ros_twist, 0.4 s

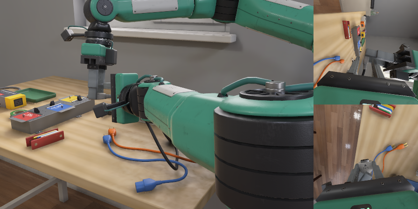R 681 -392 180, 8 19 -98, -20 -96 -20, 39. L 662 -386 176, 58 -79 -17, 0 -21 98, 38. Camera 572 367 392, -6 -95 -30, -100 6 0

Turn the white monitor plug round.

right_twist: {linear: {x: 0.000, y: 0.000, z: 0.000}, angular: {x: 0.00, y: 0.00, z: 0.00}}
right_gripper: {position: 0.029}
left_twist: {linear: {x: 0.000, y: -0.002, z: 0.001}, angular: {x: -0.01, y: -0.02, z: 0.00}}
left_gripper: {position: 0.000}
